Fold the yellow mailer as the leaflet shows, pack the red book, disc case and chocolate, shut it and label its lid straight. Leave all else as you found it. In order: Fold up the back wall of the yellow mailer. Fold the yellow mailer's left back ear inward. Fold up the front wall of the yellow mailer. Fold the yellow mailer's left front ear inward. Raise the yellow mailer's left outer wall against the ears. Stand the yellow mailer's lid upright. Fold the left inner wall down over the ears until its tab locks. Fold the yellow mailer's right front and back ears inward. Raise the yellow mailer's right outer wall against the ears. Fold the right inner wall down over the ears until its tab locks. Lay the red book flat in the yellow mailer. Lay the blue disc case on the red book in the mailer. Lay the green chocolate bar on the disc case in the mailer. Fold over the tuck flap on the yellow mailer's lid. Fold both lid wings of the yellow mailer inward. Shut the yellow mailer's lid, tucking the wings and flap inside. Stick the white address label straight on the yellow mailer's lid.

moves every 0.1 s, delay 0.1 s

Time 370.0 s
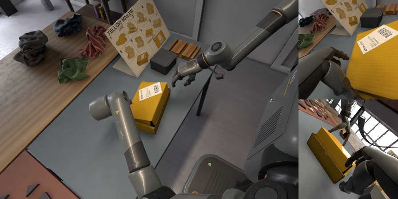C556 R519666379476597502403477493025t517518624i526575625m506544575r487540567e630588406 L457675351532595495526486405070t517513622i529395624m506457575r487459567e492637253

R497495518499489493500t500501500i500497500m500499500
R493496518498490498500t501511498i499485497m500500498r500500499
R491498515497493504500t500501500i500498500m500501500r500499500
R489500510498497509500t500508498i499492498m500501499r500500499
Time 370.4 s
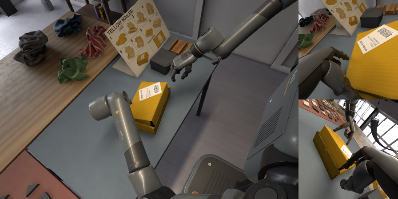C556 R516664387483598496404483477011t517527623i525565624m506543574r487541566e624576408 L457675351532595495526486405070t517513622i529395624m506457575r487459567e492637253

R491503506498499511500t499494501i500507501m500500501r500500501
R491502505497500513500m500500501
R489502505496500515500
R487503506496500517500
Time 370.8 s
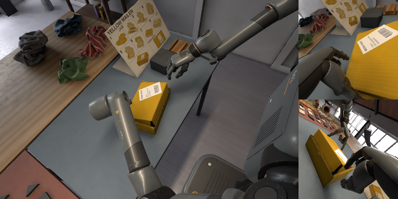C556 R512665389466594490409465477016t517524623i526569624m506544575r487540567e628587407 L457675351532595495526486405070t517513622i529395624m506457575r487459567e492637253

R486504507496501518500
R486504508496501518500
R485504508496501519500
R485504506497501517500
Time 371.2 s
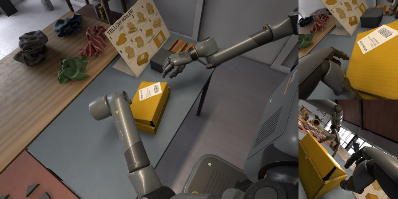C556 R505666392443581485422441481018t516522624i526570625m506544575r487540567e633610400 L457675351532595495526486405070t517513622i529395624m506457575r487459567e492637253

R486505500498500511500
R486504495499500505500
R487503492
R489504492
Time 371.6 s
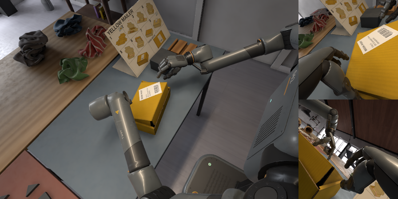C556 R498667392432571483431430483018t516522624i526570625m506544575r487540567e630623395 L457675351532595495526486405070t517513622i529395624m506457575r487459567e492637253

R490503492
R492502494
R496501497
hold
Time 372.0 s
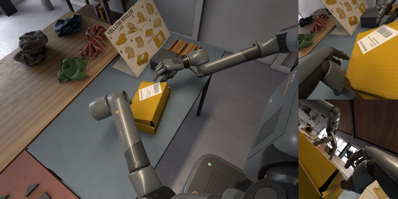C556 R494669389432571483431430483018t516522624i526570625m506544575r487540567e627626394 L457675351532595495526486405070t517513622i529395624m506457575r487459567e492637253

R500500499
hold
L500494500t500496501i499509501
L500481500i499510501
L502472501501500501500i499508501
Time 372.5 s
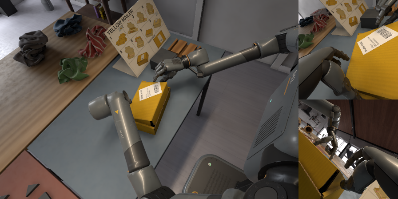C556 R494669388432571483431430483018t516522624i526570625m506544575r487540567e626627394 L457673351532595495526486405066t517511623i528400625m506457575r487459567e492637253

L507473503504499504500t499494501i499506501
L512480506507499507500t499492500i499506500
L516490508510499509500t500493500
L519495509512498510500t500495500i499504500
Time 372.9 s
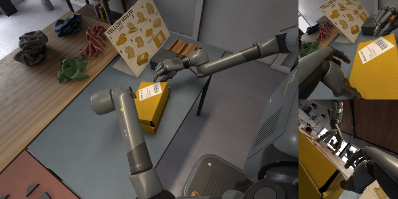C556 R494669388432571483431430483018t516522624i526570625m506544575r487540567e626627394 L461663354524597503528496404053t517503624i528409625m506457575r487459567e492637251

L521496510513498511500t500494500i499505500
L521496510513498511500t500494500i499505500
L521497510513499511500t500494500i500504500
L521497510513499511500t500495500i499505500
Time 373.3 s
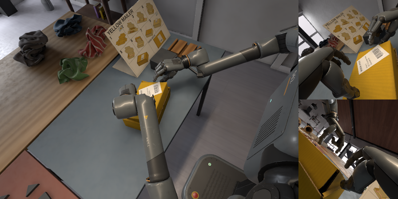C556 R494669388432571483431430483018t516522624i526570625m506544575r487540567e626627394 L469661359507597522530519407044t517496623i527415625m506457575r487459567e500644245

L520497510513498511500t500495500i500505500
L520498510512498510500t500496500i500505500
L518499511511499509500t500496500i500505500
L515500511508499507500t500497500i500505500
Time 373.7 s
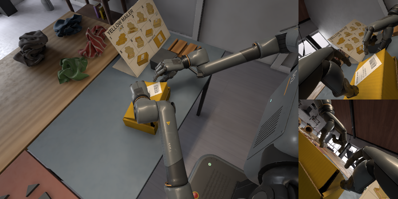C556 R494669388432571483431430483018t516522624i526570625m506544575r487540567e626627394 L477660364491591540528541413036t517491623i527420625m506457575r487459567e512650242

L510502509504499504500t500497500i500505500
L505503508t500497500i500505500
L503504507t500496500i500505500
L502503507t500496500i500505500
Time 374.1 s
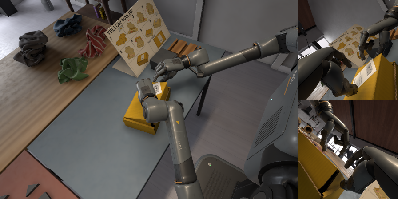C556 R494669388432571483431430483018t516522624i526570625m506544575r487540567e626627394 L480660368486588545526547416029t517487623i526427625m506457575r487459567e518653243

L503503507t500496500i500505500
L503503507t500495500i500505500
L503503508i500505500
L503503508t500495500i500505500
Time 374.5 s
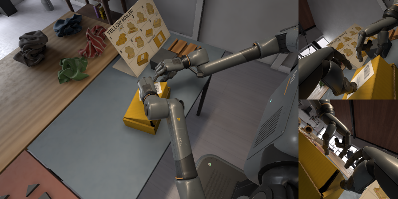C556 R494669388432571483431430483018t516522624i526570625m506544575r487540567e626627394 L481662371486588544526547415021t517482623i525433625m506457575r487459567e519654246

L503503507t500496500i500505500
L502504506t500496500i500505500
L502504503t500496500i500506500
L501505501t500495500i500506500
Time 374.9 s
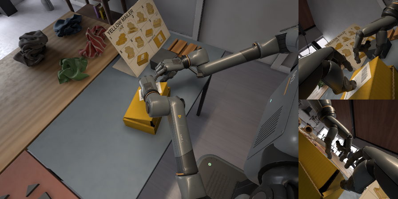C556 R494669388432571483431430483018t516522624i526570625m506544575r487540567e626627394 L482663374486588544526547416014t517478623i525438625m506457575r487459567e520654249

L500506500t500495500i500506500
L500506499t500496500i500506500
L500505499t500497501i499506500
R500501500 L500505500t500497501
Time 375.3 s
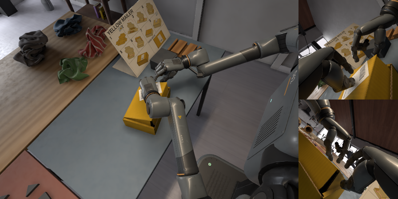C556 R494669388432571483431430483018t516522624i526570625m506544575r487540567e626627394 L483665374486588545526547416002t517470623i524446625m506457575r487459567e521654249

R500502501 L500505500t500497500i500503499
L501505500t500496500
R500501500 L501505500t500497501
L501504500t500498501
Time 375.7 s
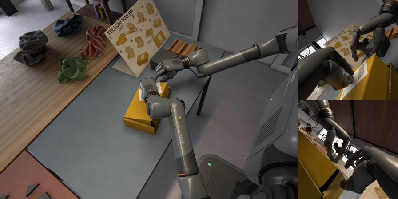C556 R494669388432571483431430483018t516522624i526570625m506544575r487540567e626627394 L483667374486588545526547416000t516463623i524449625m506457575r487459567e521654249

R500501500 L501505500t501498501
R500502500 L500505500t501496500i500501500
Lt501495498i499507497m500500499r500500499
Lt502484493i498519491m500500497r500500497
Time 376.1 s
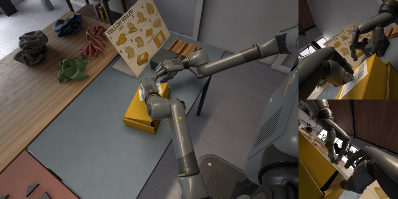C556 R494670388432571483431430483018t516522624i526570625m506544575r487540567e626627393 L483668374486588545526547416000t516459623i524447625m506457575r487459567e522654249

Lt504477489i498527486
Lt503485494i499518492m500500497r500500497
Lt503494498i500508497m500500497r500500497
Lt502501500i500501500m500500497r500500497
L500499500i500501500m500500497r500500497
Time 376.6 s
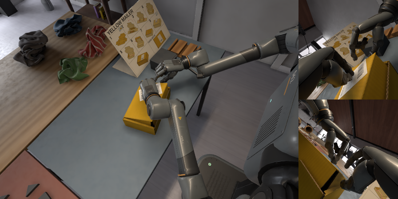C556 R494670388432571483431430483018t516522624i526570625m506544575r487540567e626627393 L483668374486588544526547416000t514458622i524452624m506456571r487459563e522654249

Lm500500497r500499498
Li500502499
Lm500500499r500499500
Lm500500501r500500501
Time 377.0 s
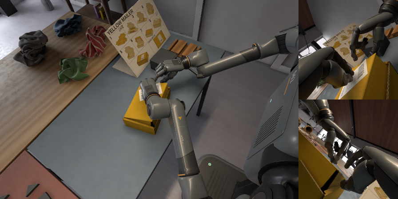C556 R494670388432571483431430483018t516522624i526570625m506544575r487540567e626627393 L483668374486588545526547416000t514460623i524451624m506456567r487459560e522654249

L500500499
Li500499500r500501501
Lm500500501r500500501
Lm500500501r500500501
Lt501498499
Li500498500
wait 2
R499499499
R499499497
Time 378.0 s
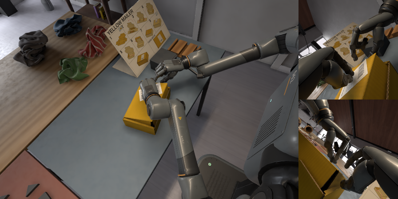C556 R494670388432571483431430483018t516522624i526570625m506544575r487540567e626627393 L483668374486588544526547416000t514461622i524452624m506456569r487459562e522654249

R498499496
R498500497 Lt501498499
R498500497
R499499497
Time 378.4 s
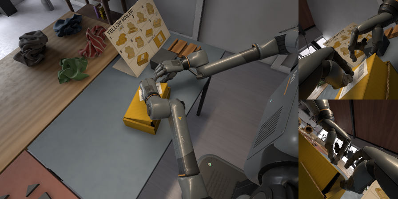C556 R493670387432571483431430483018t516522624i526570625m506544575r487540567e626628393 L483668374486588544526547416000t514461622i524452624m506456569r487459562e522654249

R499498498
R500498499t501501500
R500498499
R500497499
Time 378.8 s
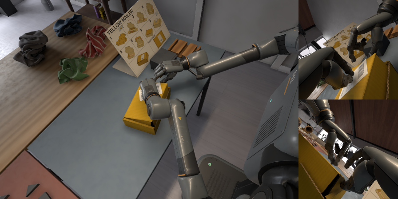C556 R493669386432571483431430483020t516521624i526570625m506544575r487540567e626628393 L483668374486588544526547416000t514461622i524452624m506456569r487459562e522654249

Lt501498499
Rt502503499
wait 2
R500499499t502503500 L500500500t501498500
R499498499
R499497500
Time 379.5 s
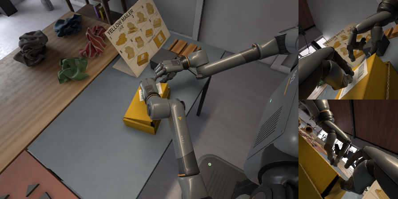C556 R493669386432571483431430483019t516522623i526570625m506544575r487540567e626628393 L483668374486588544526547416000t514462622i524453624m506456569r487459562e522654249

R499496500t502504500 L500501500
hold
R499497499
R499496499 Lt501495498i500501499m500499498r500500498
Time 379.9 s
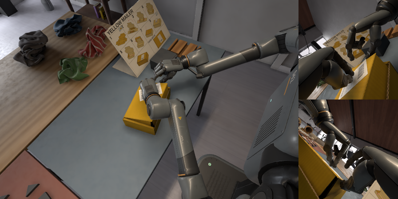C556 R493668386432571483431430483019t517521624i526570625m506544575r487540567e626627393 L483668374486588544526547416000t514461622i524452624m506456569r487459562e522654249

L500502500t503485494i499511494
R500498499t502505499 Lt503481492i499515491m500500497r500500497
Lt503490496i500506496m500500497r500499497
Lt502499500i500496501m500500497
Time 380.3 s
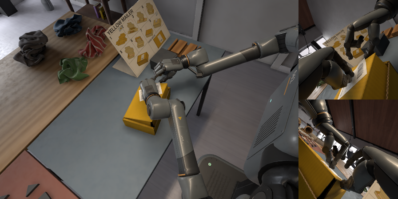C556 R493667386432571483431430483018t517522624i526570625m506544575r487540567e626627394 L483668374486589544526547415000t512459621i523456623m506456567r487459560e522654249

Rt501503500 Lt503505502i501491503m500500497r500499498
Rt500502500 L500499499t502505502m500500501r500500501
Rt500501500 L499495498m500500502r500501502
L498492497i500498501m500500503r500501503
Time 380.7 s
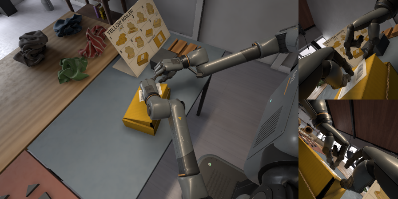C556 R493666386432571483431430483016t518525623i526570625m506544575r487540567e626627394 L483668374486588544526547416000t512458621i524451624m506456564r487458557e522654249

L499491497t502490496i499511495m500500503r500501503
Rt500500501 L500491495t501504501i500497501m500501509r500501508
L501492486
Rt500499500 L503493476501501500500t501506502
